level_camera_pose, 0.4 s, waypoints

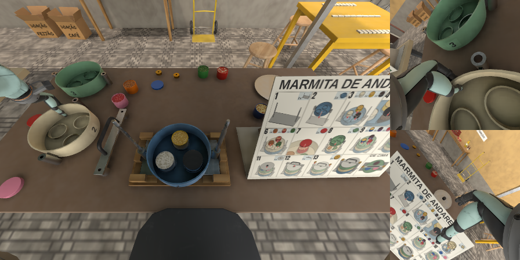R 410 97 180, 0 100 -1, -17 1 99, 81, tips 13 -10 103, 18 89 104, 3 90 105. L -518 412 317, 18 96 -23, 57 -29 -77, 0, tips 13 -33 104, 17 -43 105, 4 -44 105. Base. Head 0 43. Camera 435, 0 86 50, 100 0 0
R603524295500600499483501599081t500500500i500500500m500500500 L370603329518596477557471423000t500500500i500500500m500500500 B500500500 E500500

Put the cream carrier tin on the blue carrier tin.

R603524295500600500482500598081 L373588332515595474548470417000t503474486i498516492m500510495 B501499500
